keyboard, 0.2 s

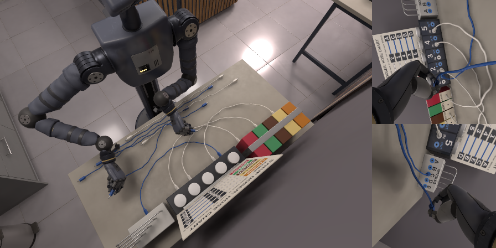R -355 937 58, -37 45 -81, 92 5 -39, 3, tips 16 35 124, 16 61 125, 7 45 63, -10 43 56, -22 41 51. L 8 932 351, 80 60 -4, 7 -3 100, 3, tips 16 -34 124, 16 -59 126, 7 -45 63, -10 -43 56, -22 -42 51. Base. Camera 1937, -2 92 38, 100 2 0

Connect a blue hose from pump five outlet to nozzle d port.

R> d12 r1 s10 k1 q8 x3 thumb 0 4 -2 index 0 -3 -2 L> a26 r2 s41 e8 x3 index 1 1 -1
